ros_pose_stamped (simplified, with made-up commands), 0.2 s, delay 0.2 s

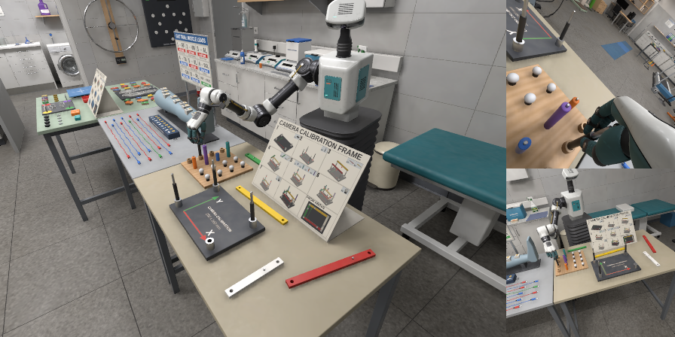R 603 -386 909, 3 0 -100, 99 10 3, 4, tips 17 40 123, 21 59 123, 3 59 122, -10 40 66, -22 39 60. Base. Camera 1256 648 1466, -60 -62 -52, -70 71 -4
pose: {position: {x: 0.6031, y: -0.3862, z: 0.9091}, orientation: {x: 0.672, y: 0.740, z: 0.010, w: 0.011}}
gripper: {position: 0.0037}
thumb: {thumb_x: 0.0173, thumb_y: 0.0401, thumb_z: 0.1234}
index: {index_x: 0.0210, index_y: 0.0589, index_z: 0.1230}
middle: {middle_x: 0.0032, middle_y: 0.0587, middle_z: 0.1219}
ring: {ring_x: -0.0099, ring_y: 0.0401, ring_z: 0.0660}
little: {little_x: -0.0217, little_y: 0.0390, little_z: 0.0597}
base: {forward: 0.0000, left: 0.0000, turn_left: 0.000}

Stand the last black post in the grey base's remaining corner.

pose: {position: {x: 0.6033, y: -0.3857, z: 0.9580}, orientation: {x: 0.671, y: 0.739, z: 0.028, w: 0.049}}
gripper: {position: 0.0000}
thumb: {thumb_x: 0.0168, thumb_y: 0.0548, thumb_z: 0.1176}
index: {index_x: 0.0203, index_y: 0.0507, index_z: 0.1199}
middle: {middle_x: 0.0041, middle_y: 0.0526, middle_z: 0.1186}
ring: {ring_x: -0.0099, ring_y: 0.0401, ring_z: 0.0657}
little: {little_x: -0.0214, little_y: 0.0390, little_z: 0.0597}
base: {forward: -0.0001, left: 0.0000, turn_left: -0.001}
